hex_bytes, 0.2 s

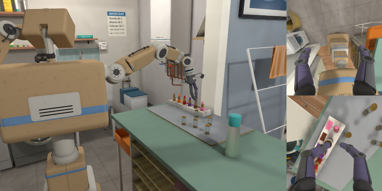R 331 373 1253, 24 96 -11, -51 3 -86, 25, tips 0 -18 143, 0 23 147. L -612 217 1228, 0 100 0, 93 0 36, 126, tips 0 75 146, 0 -74 147. Base. Camera 501, -1 27 96, 100 2 0

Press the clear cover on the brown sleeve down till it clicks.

7FE8027F9800800800B6B8007E1809800800800800800800800800800000800800800800800800800800800
